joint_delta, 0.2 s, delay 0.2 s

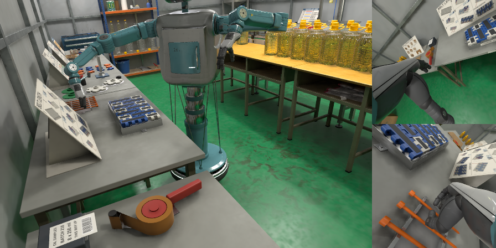R joints 82 51 -102 42 129 -56 -69, 550 -472 871, -12 -12 -99, 69 70 -17, 7, tips 17 31 106, 18 63 107, 6 43 74. L joints 92 79 -74 121 76 -70 34, 462 335 1100, 0 0 -100, -98 18 0, 96, tips 15 26 116, 21 -120 116, 4 -119 117. Torso joints 336. Base. Camera 1589 582 1365, -83 -35 -43, -35 93 -8

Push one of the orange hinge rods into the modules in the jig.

R473479514462509501477499t500500500i500499500m500500500 Lt500500500i500500500m500500500
